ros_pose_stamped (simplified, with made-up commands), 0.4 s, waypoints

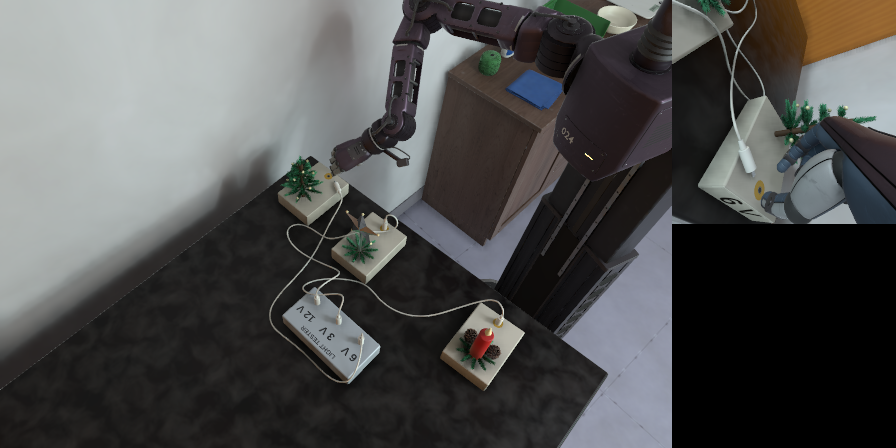R 476 -331 1088, 13 -45 -88, 99 15 7, 13, tips 13 22 104, 13 57 105, 5 37 62, -8 34 55, -18 33 50. Base. Camera 843 434 2071, -24 -52 -82, -91 42 0
pose: {position: {x: 0.4758, y: -0.3306, z: 1.0876}, orientation: {x: 0.638, y: 0.731, z: -0.129, w: 0.203}}
gripper: {position: 0.0126}
thumb: {thumb_x: 0.0126, thumb_y: 0.0216, thumb_z: 0.1043}
index: {index_x: 0.0129, index_y: 0.0570, index_z: 0.1052}
middle: {middle_x: 0.0054, middle_y: 0.0366, middle_z: 0.0621}
ring: {ring_x: -0.0082, ring_y: 0.0341, ring_z: 0.0553}
little: {little_x: -0.0182, little_y: 0.0330, little_z: 0.0497}
base: {forward: 0.0000, left: 0.0000, turn_left: 0.000}

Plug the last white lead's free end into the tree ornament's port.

pose: {position: {x: 0.4891, y: -0.3137, z: 1.0826}, orientation: {x: 0.613, y: 0.710, z: -0.223, w: 0.264}}
gripper: {position: 0.0124}
thumb: {thumb_x: 0.0126, thumb_y: 0.0214, thumb_z: 0.1043}
index: {index_x: 0.0126, index_y: 0.0567, index_z: 0.1048}
middle: {middle_x: 0.0053, middle_y: 0.0366, middle_z: 0.0620}
ring: {ring_x: -0.0082, ring_y: 0.0342, ring_z: 0.0548}
little: {little_x: -0.0180, little_y: 0.0330, little_z: 0.0495}
